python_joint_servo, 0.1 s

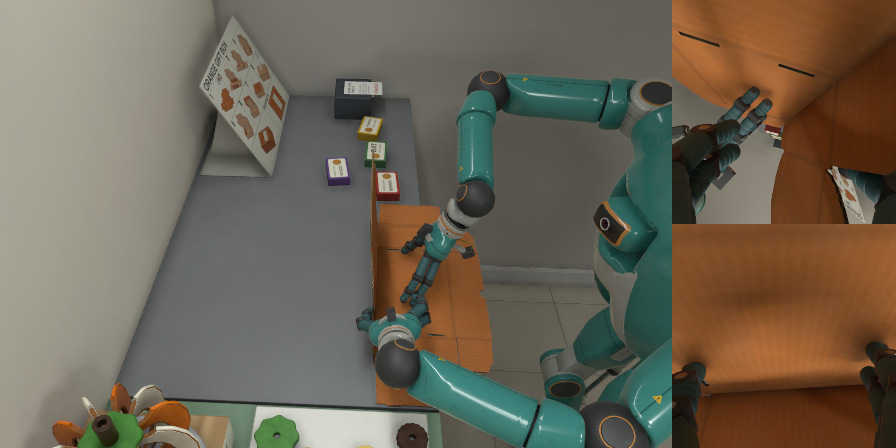R joints 95 41 -85 105 55 -74 2, 524 -32 19, 48 3 -88, -1 100 3, 126, tips 0 -77 145, 12 76 146, -12 75 147. L joints 65 50 -44 70 -55 69 28, 564 110 69, -2 -87 -50, 97 10 -21, 75, tips 0 46 146, 12 -45 147, -12 -46 147. Torso joints 461. Base. Camera 639 808 920, 4 -74 -67, -100 -5 0
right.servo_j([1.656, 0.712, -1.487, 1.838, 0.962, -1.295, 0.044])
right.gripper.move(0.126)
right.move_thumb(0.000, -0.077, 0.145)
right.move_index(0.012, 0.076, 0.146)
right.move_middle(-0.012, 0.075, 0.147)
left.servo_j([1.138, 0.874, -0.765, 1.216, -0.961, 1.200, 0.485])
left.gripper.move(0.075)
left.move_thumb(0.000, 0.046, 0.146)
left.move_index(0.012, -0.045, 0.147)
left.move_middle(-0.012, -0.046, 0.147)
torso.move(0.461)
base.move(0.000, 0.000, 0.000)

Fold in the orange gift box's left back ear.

right.servo_j([1.637, 0.718, -1.491, 1.836, 0.955, -1.267, 0.042])
right.gripper.move(0.120)
right.move_thumb(0.000, -0.064, 0.149)
right.move_index(0.012, 0.066, 0.150)
right.move_middle(-0.012, 0.074, 0.147)
left.servo_j([1.188, 0.875, -0.805, 1.077, -0.959, 1.273, 0.557])
left.gripper.move(0.074)
left.move_thumb(0.000, 0.045, 0.146)
